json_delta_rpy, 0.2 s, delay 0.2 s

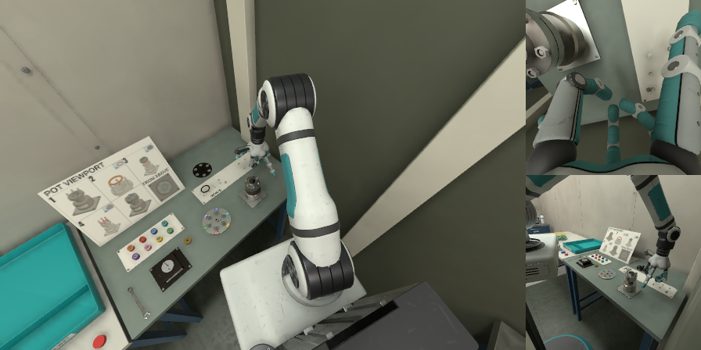R 622 -84 103, -3 3 -100, 63 -78 -4, 17, tips 0 -17 133, 109 -35 132, 10 13 133, -10 13 133, -111 -36 130. Camera 11 156 885, 55 -24 -80, -40 -92 0

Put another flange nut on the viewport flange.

{"arm": {"position": {"x": 31.4, "y": -14.8, "z": -26.8}, "rotation": {"roll": 0.4, "pitch": 0.3, "yaw": -15.3}}}
